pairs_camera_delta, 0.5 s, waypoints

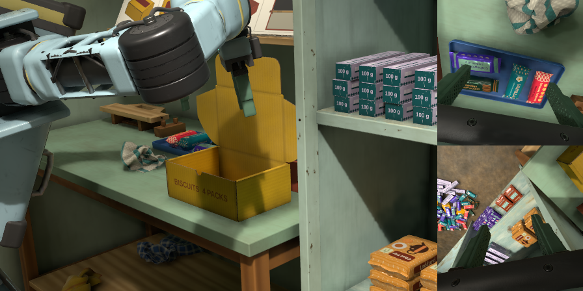R 49 -70 1141, 23 94 26, -9 -24 97, 60. L -129 -117 1819, 16 93 33, -65 -15 75, 108. Base. Camera 521, -6 -96 -26

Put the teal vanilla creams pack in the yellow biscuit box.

R: position x=+0 y=+0 z=+0 rotation rx=+0.0 ry=+0.0 rz=+0.0 | L: position x=+40 y=-31 z=+25 rotation rx=-0.6 ry=-0.2 rz=+0.9
